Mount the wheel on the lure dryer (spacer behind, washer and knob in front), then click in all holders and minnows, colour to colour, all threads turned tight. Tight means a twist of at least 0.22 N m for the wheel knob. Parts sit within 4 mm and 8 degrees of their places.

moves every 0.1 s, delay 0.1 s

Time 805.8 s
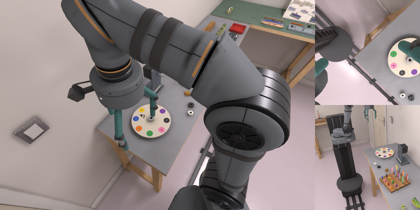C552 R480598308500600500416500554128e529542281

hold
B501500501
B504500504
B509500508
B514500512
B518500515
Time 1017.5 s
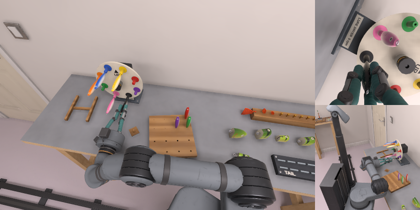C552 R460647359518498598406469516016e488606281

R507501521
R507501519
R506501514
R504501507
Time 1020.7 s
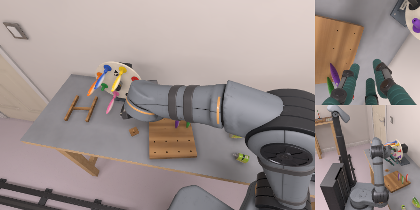C552 R504624343509586551411484544029e548549279

R547504498474500504500
R545507496475500504500
R538510496480500503500
R532511496485500502500
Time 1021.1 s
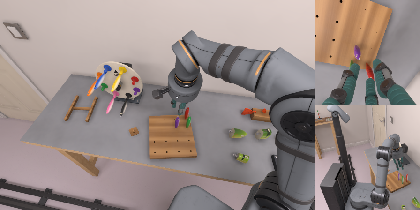C552 R524625343503599516412495548029e559547286

R522510496491500501500
R513509498496500500500
R506505499
R502501500
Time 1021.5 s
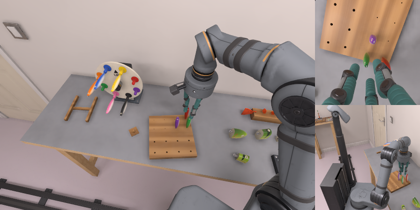C552 R534630341500600500412500548029e563549290

R500500500
hold
R500501500
R499506500501500500500
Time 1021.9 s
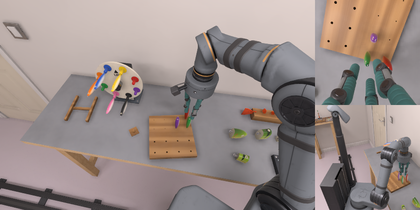C552 R535630341500600500412500548029e563549290

R499513500501500500496
R500523500
R500532500501500500500
R500534500e499511503
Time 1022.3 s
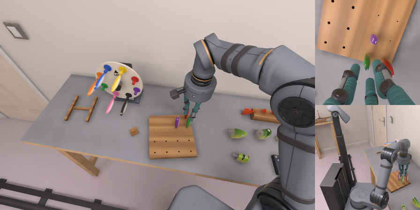C552 R535636341501600501412500548025e563550291

R500529500
R500519500
R500510500500500500475
R500505500
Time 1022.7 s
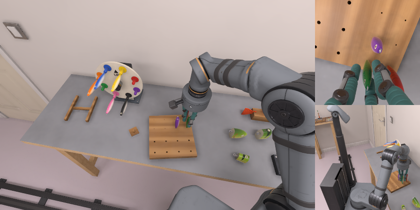C552 R535648341501600502412500548025e562554292

hold
hold
hold
hold
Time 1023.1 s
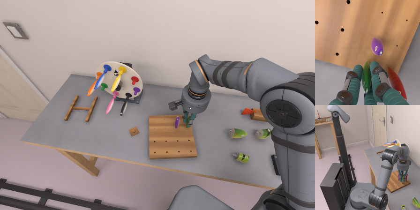C552 R535649341501600502412500548017e562554293

hold
R500494500
R500488500
R500482500
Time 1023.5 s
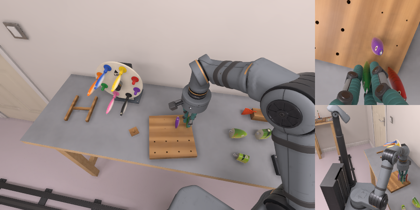C552 R535648341501600502412500548016e562554292

R499477501501500500500
R494466503506500499500
R486457506512500497500
R472454509518500496500
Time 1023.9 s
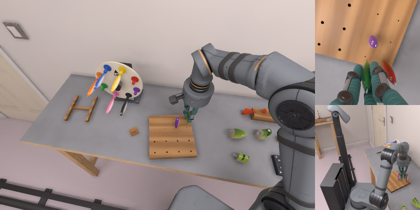C552 R534637342501600506412498548016e563550289

R458457512523500495500
R447468513525500495500
R440480512525500495500
R436490509525499495500
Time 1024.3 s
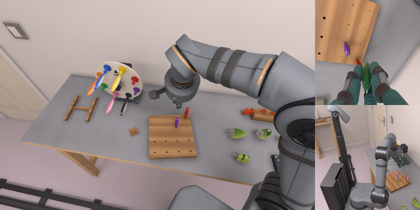C552 R518620347508593536412489546016e556547281

R434497505526499496500
R434504501526499496500
R435508500526499496500e437532493
R436513500525499496500
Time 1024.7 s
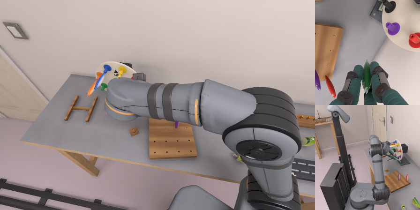C552 R490617349514572568411479540016e534553280

R437516499525499496500
R438518500526499495500
R439520502526499495500
R440521506525499495500
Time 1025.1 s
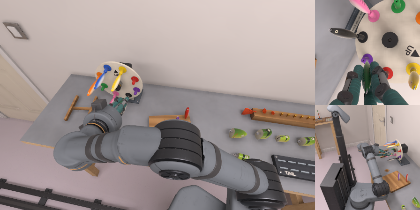C552 R462623349517542589409472531016e504572277

R443521510524499496500
R451520514520499496500
R462517516514499497500
R478511515508499498500
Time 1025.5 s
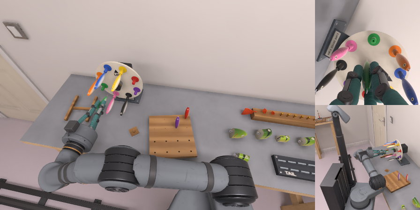C552 R438632352519508598407469521016e476599276

R490506513
R498503508
R500501504
hold
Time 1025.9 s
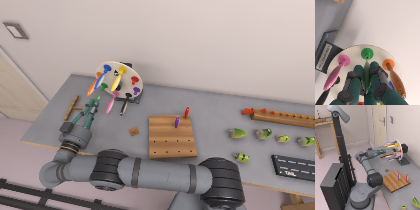C552 R430635357518500598407469517016e469608278

hold
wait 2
R501500502
R501500504501499500500
R501500505
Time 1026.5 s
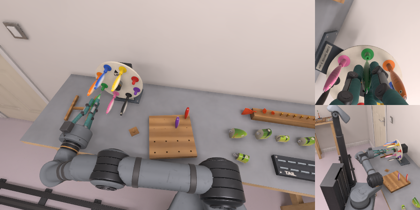C552 R431635357518501598407469517016e469607279

R501500504
R501500505
R501500507
R502501511
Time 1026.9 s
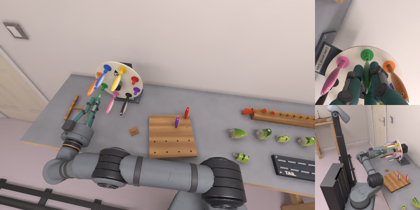C552 R431635360517500599406469516016e470608280

R502501512
R502500508
R501500503
hold
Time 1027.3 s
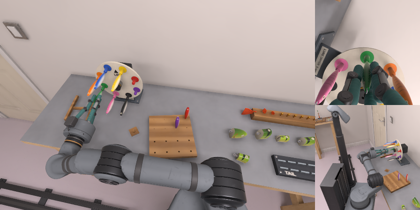C552 R432635363517500598406469516016e471608282

hold
R503501507
R505501512
R506501516
R507502520
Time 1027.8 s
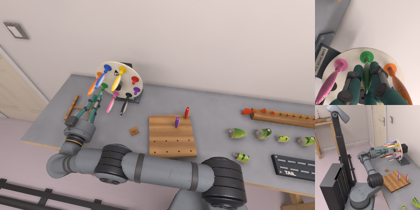C552 R432635364517499599406469516016e471608283

R507502520
R507502519
R505501514
R503501507
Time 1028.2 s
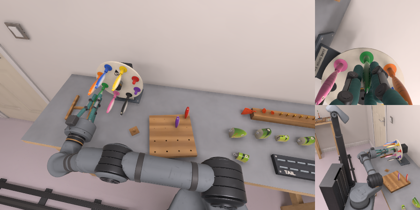C552 R432635365517499599406469516016e471609284

R502501502
R501501498
R501501498
R500500498
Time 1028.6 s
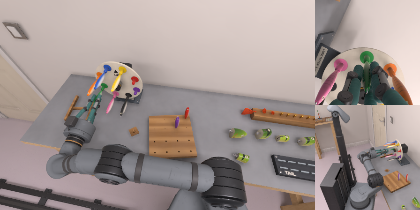C552 R432635363517499599406469516016e471608282

R500500498
hold
R500500497500500500513
hold
hold
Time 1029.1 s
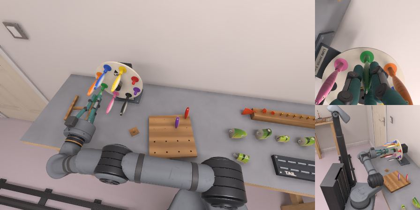C552 R432635363517499599406469516016e471608282

R499500499
R499500499
R499500494
R497500486
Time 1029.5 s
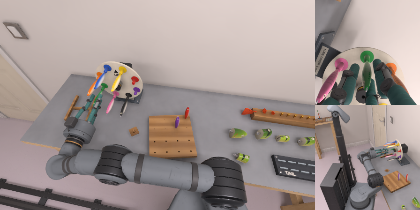C552 R432635363517499599406469516029e471608282

R495500473
R496499463498501500500
R502495458493501501500
R511490458487500502500
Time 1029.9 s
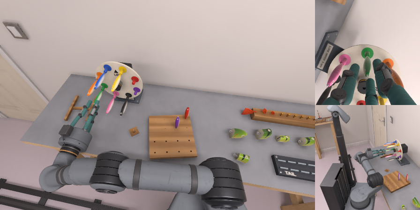C552 R430635352517501599406469516029e469607275

R526483464481500504500
R539478471477501504500
R547477482474502504500
R550478491474501504500
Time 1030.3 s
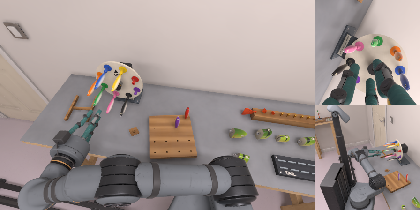C552 R440628336516526595408470523029e483587268

R553481500474501504500
R555486505474501504500
R556492510474501504500
R556497512474501504500
